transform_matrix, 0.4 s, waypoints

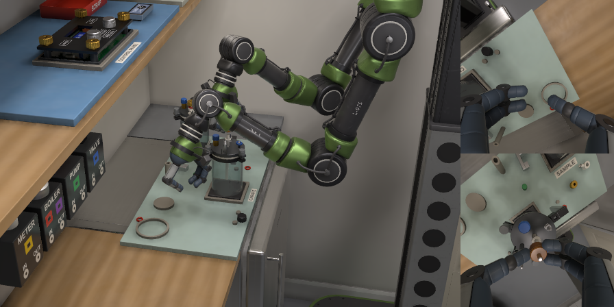R 487 101 225, -7 -13 -99, -49 -86 15, 15, tips 0 -17 129, 12 15 130, -12 15 131. L 547 320 156, 0 0 -100, 61 79 0, 28, tips 0 23 129, 12 -22 130, -12 -22 131. Base. Camera 124 1795 1117, 18 -85 -49, -98 -21 0
right matrix: 0.866 -0.495 -0.074 0.487 -0.500 -0.856 -0.129 0.101 0.001 0.149 -0.989 0.225; gripper: 0.015; thumb: 0.000 -0.017 0.129; index: 0.012 0.015 0.130; middle: -0.012 0.015 0.131
left matrix: -0.793 0.609 0.001 0.547 0.609 0.793 0.001 0.320 0.000 0.001 -1.000 0.156; gripper: 0.028; thumb: 0.000 0.023 0.129; index: 0.012 -0.022 0.130; middle: -0.012 -0.022 0.131
base: 0.000 0.000 0.000

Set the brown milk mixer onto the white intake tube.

right matrix: 0.866 -0.494 -0.081 0.487 -0.500 -0.855 -0.140 0.099 0.000 0.162 -0.987 0.217; gripper: 0.000; thumb: 0.000 -0.010 0.126; index: 0.012 0.008 0.127; middle: -0.012 0.008 0.128
left thumb: 0.000 0.022 0.129
